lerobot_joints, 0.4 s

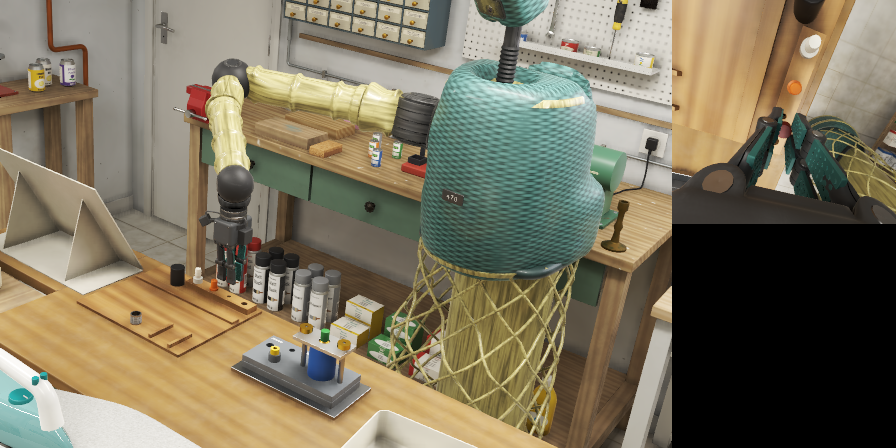R joints 99 67 67 121 -95 -76 -44, 604 -333 87, 0 0 -100, -99 -14 0, 15. Torso joints 691. Camera 1878 1053 1042, -70 -59 -39, -67 74 9
{"j1.pos": 99.3, "j2.pos": 66.9, "j3.pos": 66.6, "j4.pos": 121.4, "j5.pos": -94.8, "j6.pos": -75.7, "j7.pos": -44.0, "grip.pos": 13, "t1.pos": 690.6}

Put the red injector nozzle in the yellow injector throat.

{"j1.pos": 101.1, "j2.pos": 67.2, "j3.pos": 67.0, "j4.pos": 121.8, "j5.pos": -93.2, "j6.pos": -77.2, "j7.pos": -44.2, "grip.pos": 8, "t1.pos": 690.8}
